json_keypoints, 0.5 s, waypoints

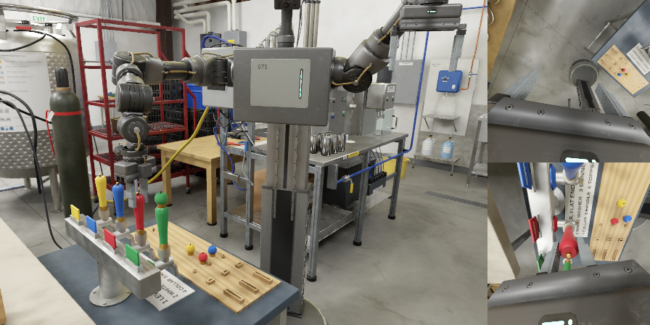R 594 -292 296, 0 0 -100, -98 18 0, 33. L 493 397 671, 0 0 -100, 0 -100 0, 110. Base. Camera 1350 267 655, -92 -30 -26, -31 95 1
{"right": {"points": [593.8, -291.4, 416.5, 619.4, -296.5, 296.4, 567.6, -286.9, 296.5]}, "left": {"points": [492.9, 396.7, 791.0, 493.0, 331.7, 671.0, 492.9, 461.7, 671.0]}, "base": [0.0, 0.0, 0.000]}

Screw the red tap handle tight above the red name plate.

{"right": {"points": [593.8, -291.9, 416.9, 598.4, -300.6, 296.9, 589.0, -283.0, 296.9]}, "left": {"points": [493.5, 396.9, 791.2, 493.6, 331.9, 671.2, 493.5, 461.9, 671.2]}, "base": [-0.7, 0.0, -0.001]}
